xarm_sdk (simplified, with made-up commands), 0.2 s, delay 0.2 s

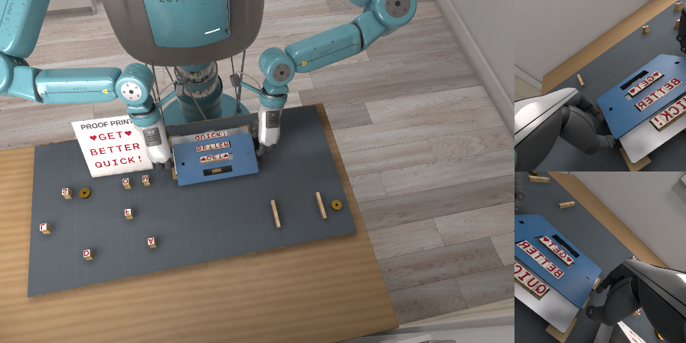R 409 -118 47, -19 4 -98, 98 -1 -20, 16, tips 15 25 124, 16 69 125, 6 43 73. L 410 114 44, -19 -17 -97, -98 0 19, 18, tips 15 -23 124, 15 -70 125, 7 -43 74. Base. Camera 868 -30 876, -41 14 -90, 22 97 5
right.set_servo_cartesian([408.8, -117.8, 47.0, -168.7, -1.9, 89.0])
right.set_gripper_position(142)
right.move_thumb(15.3, 25.3, 123.9)
right.move_index(15.8, 69.2, 125.0)
right.move_middle(6.0, 43.4, 73.4)
left.set_servo_cartesian([409.8, 113.8, 43.5, 168.7, -9.6, -88.1])
left.set_gripper_position(161)
left.move_thumb(15.1, -23.4, 124.0)
left.move_index(15.3, -69.8, 125.3)
left.move_middle(6.6, -43.3, 73.7)
base.move(0.0, 0.0, 0.0)

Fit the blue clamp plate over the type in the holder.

right.set_servo_cartesian([408.8, -117.8, 45.0, -168.8, -1.9, 89.0])
right.set_gripper_position(168)
right.move_thumb(15.5, 22.7, 124.0)
right.move_index(14.8, 70.4, 125.5)
right.move_middle(5.8, 43.4, 74.9)
left.set_servo_cartesian([409.8, 113.8, 43.5, 168.8, -9.7, -88.2])
left.set_gripper_position(164)
left.move_thumb(15.3, -23.1, 124.0)
left.move_index(15.2, -70.1, 125.3)
left.move_middle(6.1, -41.8, 73.2)
